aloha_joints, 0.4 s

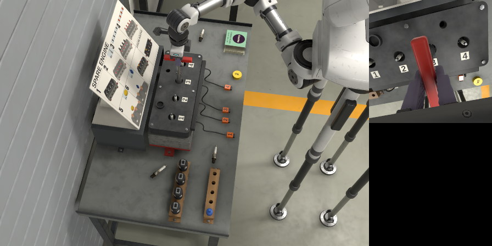R joints 55 107 -77 101 109 -99 50, 720 -10 301, 1 0 -100, 1 -100 0, 18. Torso joints 643. Base. Camera 530 1017 1681, 8 -48 -87, -99 -16 0
[0.958, 1.871, -1.343, 1.768, 1.910, -1.721, 0.865, 0.16, 0.643, 0.000, 0.000, 0.000]

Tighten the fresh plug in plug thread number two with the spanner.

[0.840, 1.972, -1.300, 1.671, 2.001, -1.776, 0.927, 0.00, 0.643, 0.000, 0.000, 0.000]
